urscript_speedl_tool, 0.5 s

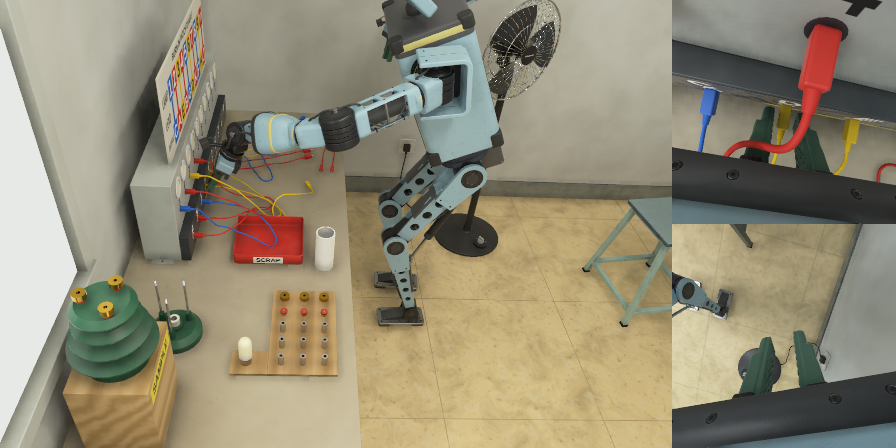R 273 1015 2326, -22 97 -12, -49 0 87, 22. L -319 1062 1446, -49 87 -1, -2 0 100, 22. Base. Camera 1117, 4 64 77, 100 -6 0

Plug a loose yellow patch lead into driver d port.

speedl(in_tool([0.000, 0.000, 0.000, 0.00, 0.00, 0.00]), a=5) # right
rq_move(205) # right
speedl(in_tool([-0.030, 0.002, -0.062, -0.02, 0.00, 0.03]), a=5) # left
rq_move(205) # left
set_base([0.000, 0.000, 0.000])
